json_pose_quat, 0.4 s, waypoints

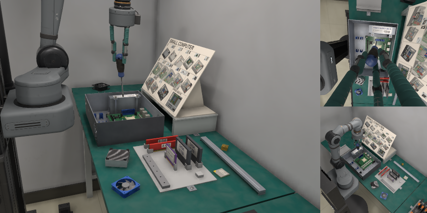R 375 188 283, 0 11 -99, 68 72 8, 36. Base. Camera 102 -894 491, 37 86 -35, 93 -37 5
{"arm": {"position": [0.375, 0.188, 0.283], "rotation": [0.021, -0.368, -0.928, -0.049], "gripper": 0.036}, "base": [0.000, 0.000, 0.000]}

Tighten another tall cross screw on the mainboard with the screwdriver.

{"arm": {"position": [0.397, 0.182, 0.269], "rotation": [-0.013, -0.059, -0.997, -0.047], "gripper": 0.000}, "base": [0.000, -0.001, 0.000]}
